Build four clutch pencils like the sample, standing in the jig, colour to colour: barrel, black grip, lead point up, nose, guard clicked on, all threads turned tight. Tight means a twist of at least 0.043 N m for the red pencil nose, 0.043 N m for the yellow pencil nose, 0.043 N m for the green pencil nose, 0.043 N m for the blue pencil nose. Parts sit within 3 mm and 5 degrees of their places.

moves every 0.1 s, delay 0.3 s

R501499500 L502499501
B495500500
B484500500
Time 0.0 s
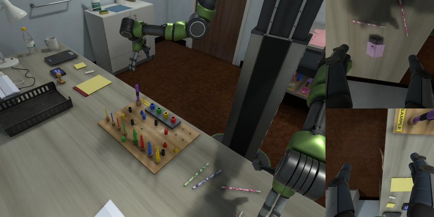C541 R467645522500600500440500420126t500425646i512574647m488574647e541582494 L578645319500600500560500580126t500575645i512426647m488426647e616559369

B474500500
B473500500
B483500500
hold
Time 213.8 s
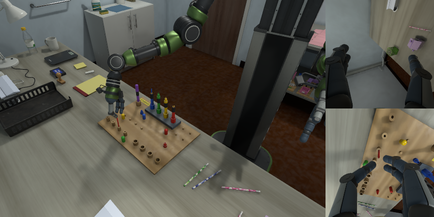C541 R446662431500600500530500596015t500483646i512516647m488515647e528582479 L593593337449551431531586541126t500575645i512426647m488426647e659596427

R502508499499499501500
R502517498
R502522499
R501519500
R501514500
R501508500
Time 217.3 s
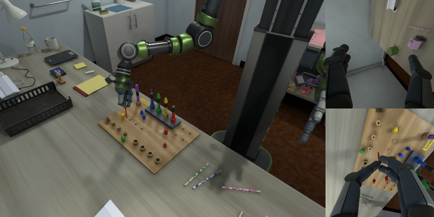C541 R460649432498600501529500596000t500492645i512507647m488503646e542589483 L593592337449551431531586541126t500575645i512426647m488426647e659596427

R565482509
R565484509502500500500
R565486509503500500500
R564489509503500500500
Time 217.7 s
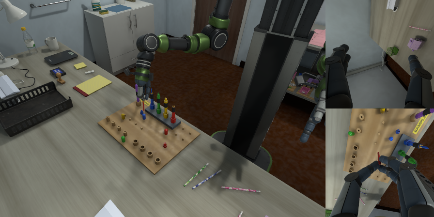C541 R481641435497600504529497596000t500492645i512507647m488503646e561595490 L593593337449551431531586541126t500575645i512426647m488426647e659596427

R561493508503500500500
R549500507502500500500
R534505505
R518506503
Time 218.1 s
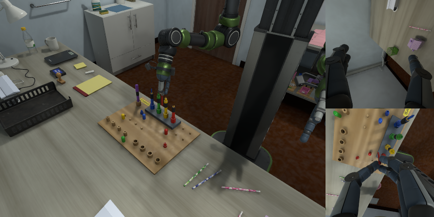C541 R503636439496600507529495595000t500492645i512507647m488503646e577596499 L593593337449551431531586541126t500575645i512426647m488426647e659596427

R508503502
hold
hold
hold
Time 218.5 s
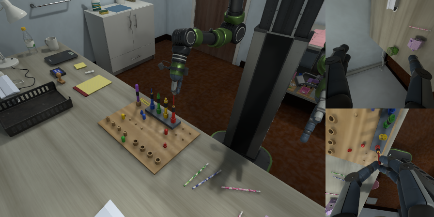C541 R514637440496600508529493595000t500492645i512507647m488503646e586594507 L593593337449551431531586541126t500575645i512426647m488426647e659596427

hold
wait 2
R500500501
Rt500502500i500494498
hold
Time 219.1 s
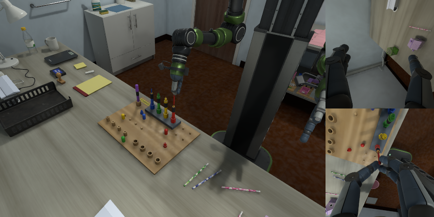C541 R515637440497600508529493595000t500492645i512507647m488503646e587594508 L593592337449551431531586541126t500575645i512426647m488426647e659596427

hold
R501503501
R501505501
R501505501
R501502501499500501500
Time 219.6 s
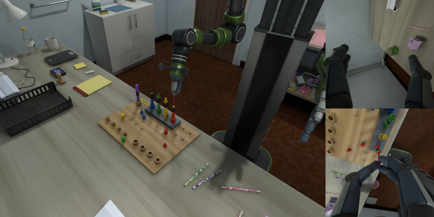C541 R515637440497600508529493595000t500492646i512507647m488503646e586594507 L593593337449551431531586541126t500575645i512426647m488426647e659596427

hold
hold
R500499501500500500500
hold
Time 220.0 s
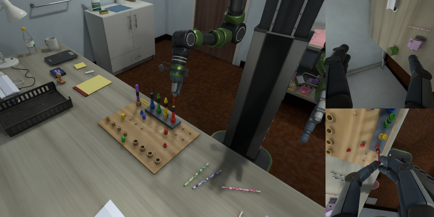C541 R515639440496600508529493595000t500492646i512507647m488503646e587594508 L593593337449551431531586541126t500575645i512426647m488426647e659596427

hold
R501500501498500499500
R501500501497500498500t500504498
R501499501497500498500
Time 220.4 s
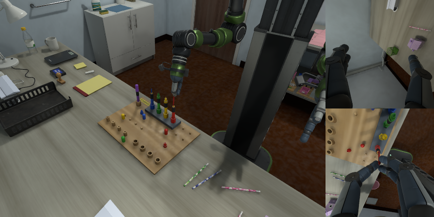C541 R515639440496600508529494595000t500492646i512507647m488503646e587594508 L593593337449551431531586541126t500575645i512426647m488426647e659596427

R500499501
hold
hold
hold
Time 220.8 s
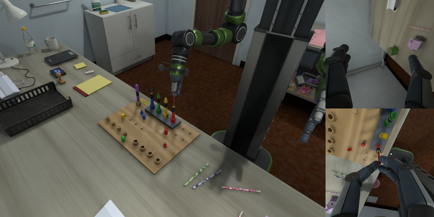C541 R515639440498600505529496596000t500492646i512507647m488503646e588594508 L593593337449551431531586541126t500575645i512426647m488426647e659596427

hold
R501500501
R501502501
R501503501
R500503501
hold
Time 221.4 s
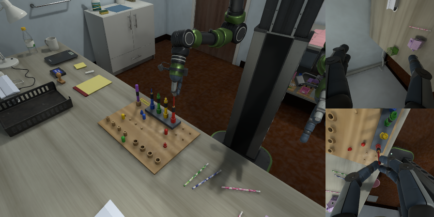C541 R514639440498600505529496596000t500492646i512507648m488503646e588594508 L593593337449551431531586541126t500575645i512426647m488426647e659596427

hold
hold
R501499501
R501498501
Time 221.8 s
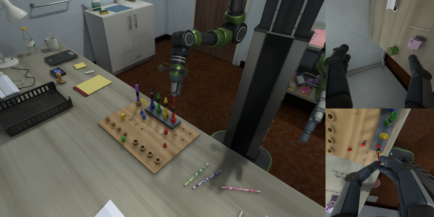C541 R514640440498600505529496596000t500493645i512507647m488503646e588594508 L593593337449551431531586541126t500575645i512426647m488426647e659596427

R501497501
R501498501
hold
hold
R501499500502500501500
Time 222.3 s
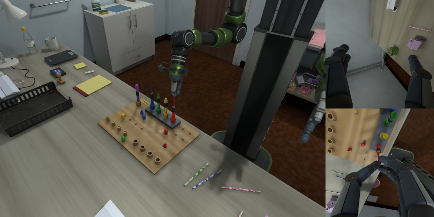C541 R514639440498600505529496596000t500492645i512507648m488503646e588594508 L593593337449551431531586541126t500575645i512426647m488426647e659596426

R501499499503500502500
R501499499503500502500
R501499500
hold
hold
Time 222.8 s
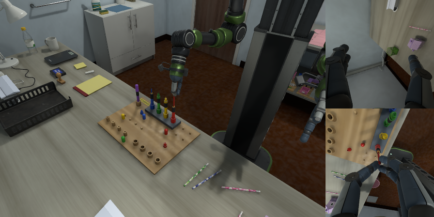C541 R515639440497600506529495596000t500492645i512507648m488503646e587594508 L593592337449551431531586541126t500575645i512426647m488426647e659596427

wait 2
R501500501
R501502501
R501504501
Rt500502499i500494497
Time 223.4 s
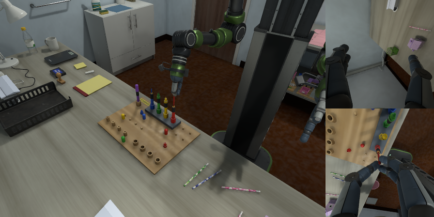C541 R515639440496600508529494595000t500492645i512507648m488503646e587594508 L593593337449551431531586541126t500575645i512426647m488426647e659596427

hold
hold
hold
R500502501
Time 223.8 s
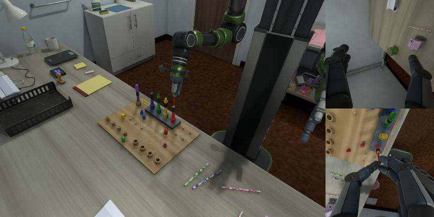C541 R515640440496600508529494595000t500492645i512507647m488503646e587594508 L593593337449551431531586541126t500575645i512426647m488426647e659596427

R500506502
R500512502
R501517502499499499500
R501521501
R501523501
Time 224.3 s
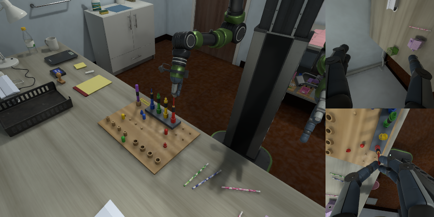C541 R515641440496600508529494595000t500492646i512506647m488503646e587594508 L593593337449551431531586541126t500575645i512426647m488426647e659596427

R500523501
R500522501
R501517501
R501512500
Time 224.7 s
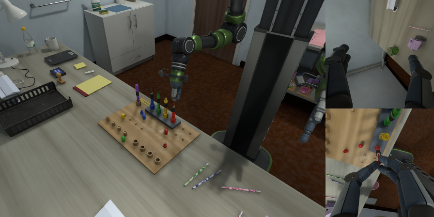C541 R515647441497600507528494596000t500492646i512506647m488503646e588594508 L593593337449551431531586541126t500575645i512426647m488426647e659596427

hold
hold
hold
hold
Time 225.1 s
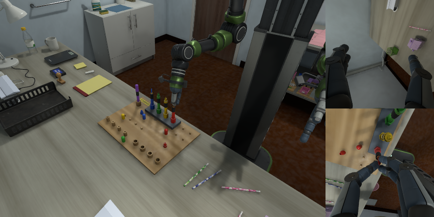C541 R515654441497600507528494596000t500492646i512506647m488503646e588594508 L593593337449551431531586541126t500575645i512426647m488426647e659596427

Rt500502500i500497499
Rt500501500i500499500
Rt500498500i500502500m500502500
R501500501t500497500i500503500m500503500
Rt500496499i500504499m500505500
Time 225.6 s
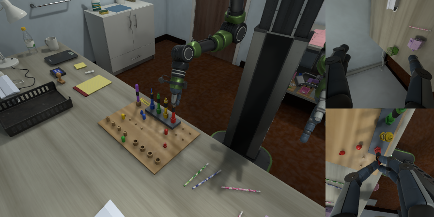C541 R515655441497600507528494596000t500491646i512506647m488503646e588594508 L593593337449551431531586541126t500575645i512426647m488426647e659596427

Rt500492500i500508500m500510501
Ri500508500m500510501
Rm500508501
Rm500505500
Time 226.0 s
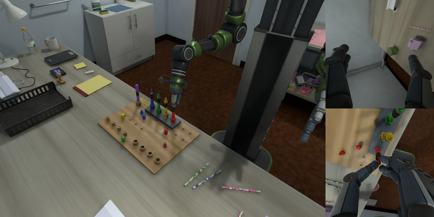C541 R515655441497600507528494596001t500489646i512509647m488505646e588594508 L593593337449551431531586541126t500575645i512426647m488426647e659596427

R500498501t500498500i500503500m500505500
R500489501t500498500
R500480501
R500474499
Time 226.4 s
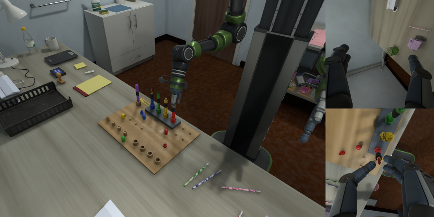C541 R515655441497600507528494596017t500482646i512517647m488515647e588594508 L593593337449551431531586541126t500575645i512426647m488426647e659596427

R499475495499499500500
R495484484499498500500
R490494471498496499500
R485506457498495499500
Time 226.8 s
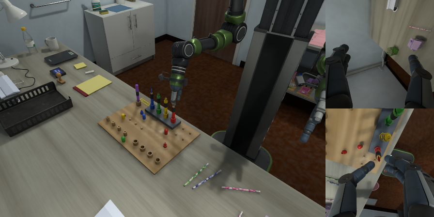C541 R515650441497600507528494596021t500480646i512519647m488519647e588594508 L593593337449551431531586541126t500575645i512426647m488426647e659596427

R482515449497495498500
R482523446497495499500
R483530448496495499500
R485537453496495499500
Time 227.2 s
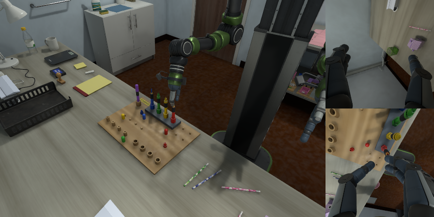C541 R512646432497600505525496597021t500480646i512519647m488519647e581595504 L593592337449551431531586541126t500575645i512426647m488426647e659596426

R487544460497495499500
R490549468497496499500
R493552477
R496545487
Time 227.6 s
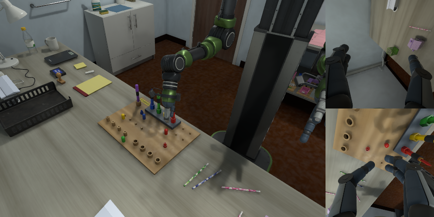C541 R506656414499600502519498598021t500480646i512519647m488519647e569596492 L593593337449551431531586541126t500575645i512426647m488426647e659596427

R498535494
R500520499
hold
hold
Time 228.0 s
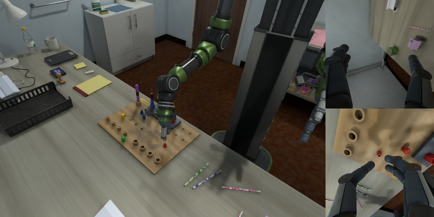C541 R503673404501600500515500599021t500480646i512519647m488519647e561594483 L593593337449551431531586541126t500575645i512426647m488426647e659596427

hold
hold
R501508501
R501517501500499500500
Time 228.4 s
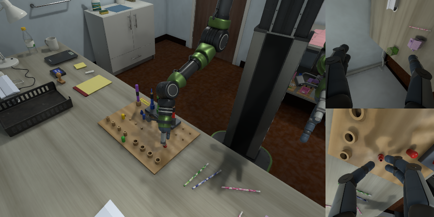C541 R502678404500600499515501599021t500480646i512519647m488519647e560593482 L593592337449551431531586541126t500575645i512426647m488426647e659596427

R501522501
R500520501
R500514500
R500508500
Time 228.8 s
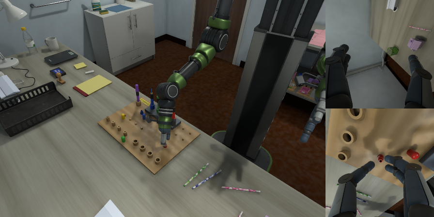C541 R502681404500600499515500599021t500480646i512519647m488519647e559593481 L593593337449551431531586541126t500575645i512426647m488426647e659596427

R501504501
R501501501
hold
Rt500505500i500495500m500496500
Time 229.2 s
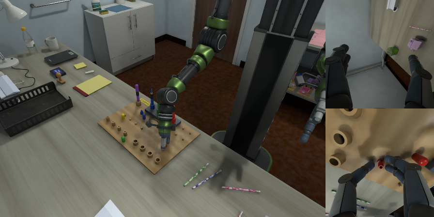C541 R502687404500600500515500599021t500480646i512519647m488519647e557592479 L593593337449551431531586541126t500575645i512426647m488426647e659596427

Rt500506500i500494500m500495500
Rt500506500i500494500m500495500
Rt500506500i500494500m500495500
Rt500506500i500494500m500495500
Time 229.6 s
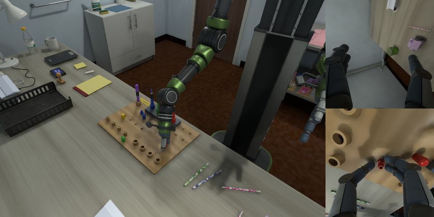C541 R502687404500600499515501599018t500482646i512517647m488517647e557592478 L593593337449551431531586541126t500575645i512426647m488426647e659596427

Rt500501500i500498500m500495500
Rt500504498i500497498m500498499
Rt500507497i500494497m500496498
Rt500509496
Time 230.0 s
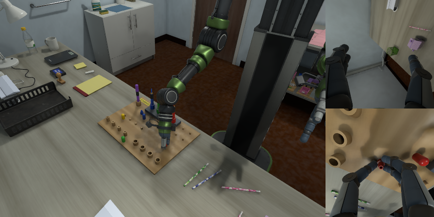C541 R502687404500600499515501599008t500487647i512512648m488513647e557592479 L593593337449551431531586541126t500575645i512426647m488426647e659596427

R501498501i500494498m500495498
R501496501
R500492500t500507498m500494498
R500488500
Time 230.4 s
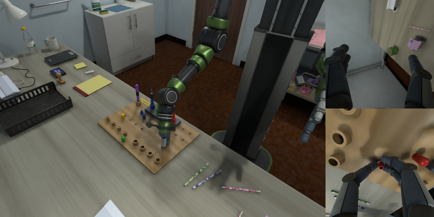C541 R502687404500600499515501599007t500488645i512512647m488513647e557592479 L593593337449551431531586541126t500575645i512426647m488426647e659596427

R500486501
R501487501
R501490501
hold
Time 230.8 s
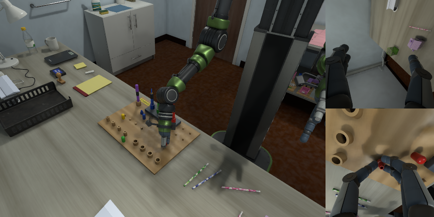C541 R502684404500600499515501599007t500488646i512512647m488513647e558593479 L593592337449551431531586541126t500575645i512426647m488426647e659596427

hold
hold
R500490501
R501479502
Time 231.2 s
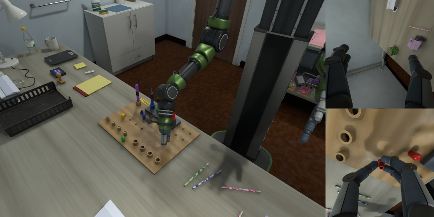C541 R503682404500600499515501599007t500488646i512512647m488513647e559593481 L593593337449551431531586541126t500575645i512426647m488426647e659596427

R502464507
R504454513500499500500
R506448521501498500500
R509448528502497500500
R511452536502496500500
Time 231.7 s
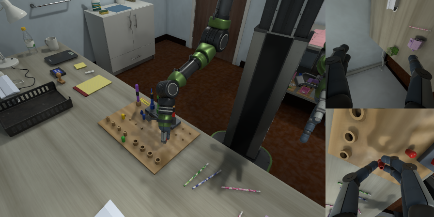C541 R503676405500600499515501599007t500488646i512512647m488513647e561594483 L593593337449551431531586541126t500575645i512426647m488426647e659596427

R513456541502496499500
R514463547502495499500
R515468550502495499500
R516477551503495499500
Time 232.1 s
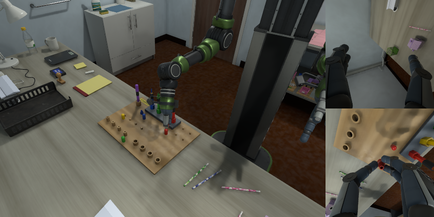C541 R505659413500600500512500599007t500488646i512512647m488513647e568595491 L593593337449551431531586541126t500575645i512426647m488426647e659596427

R515486549503495500500
R512497538502496500500
R508504526501497500500
R504506513
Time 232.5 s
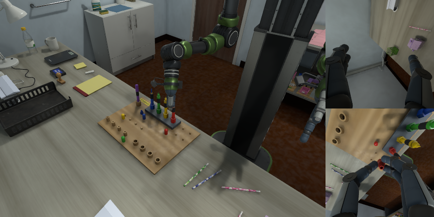C541 R510647429500600502506498600007t500488646i512512647m488513647e577596500 L593593337449551431531586541126t500575645i512426647m488426647e659596427

hold
hold
hold
hold
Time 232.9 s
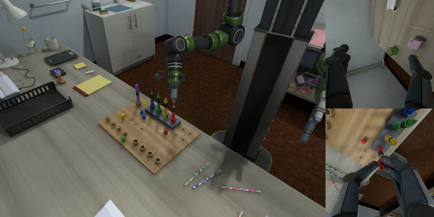C541 R513647439500600504502496600007t500488646i512512647m488513647e584595504 L593592337449551431531586541126t500575645i512426647m488426647e659596427

hold
R502500501500500499500
R502502501499500498500
R501504501
R500505501
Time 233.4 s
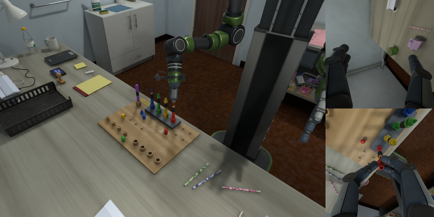C541 R513647440500600504502496600007t500488646i512512647m488513647e584595504 L593593337449551431531586541126t500575645i512426647m488426647e659596427

R500506501
R501506501
R501506501
R501506501
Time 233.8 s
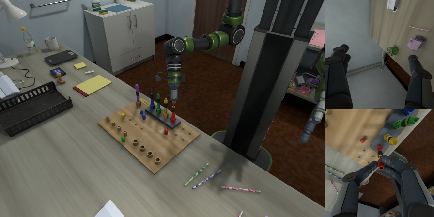C541 R513649440502600503502497600007t500488646i512512647m488513647e584595503 L593593337449551431531586541126t500575645i512426647m488426647e659596427

R501506501
R501507501
R501507501
R501507501
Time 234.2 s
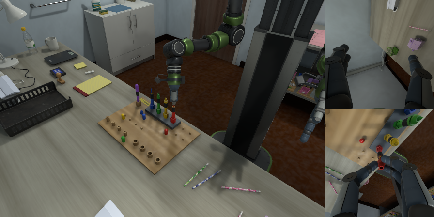C541 R513651440502600503502497600007t500488646i512512647m488513647e584595503 L593593337449551431531586541126t500575645i512426647m488426647e659596427

R501506501
R500506501
R500506500
R500506500
